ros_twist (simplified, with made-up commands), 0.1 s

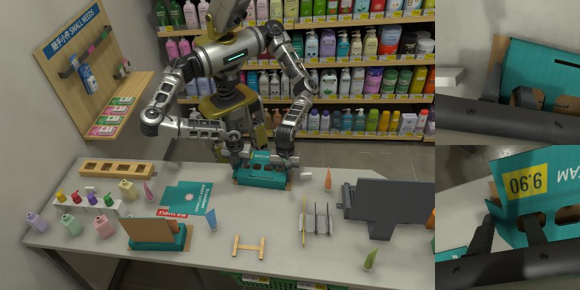R 368 -178 47, -4 4 -100, 69 72 0, 40. L 502 -52 16, 15 -14 -98, -69 -73 -1, 19. Base. Camera 1183 -550 1027, -69 25 -68, 47 87 -15

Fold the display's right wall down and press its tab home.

right_twist: {linear: {x: 0.012, y: 0.014, z: -0.005}, angular: {x: -0.04, y: 0.00, z: 0.00}}
right_gripper: {position: 0.037}
left_twist: {linear: {x: 0.000, y: 0.000, z: 0.000}, angular: {x: 0.00, y: 0.00, z: 0.00}}
left_gripper: {position: 0.019}
cmd_vel: {linear: {x: 0.000, y: 0.000}, angular: {z: 0.00}}
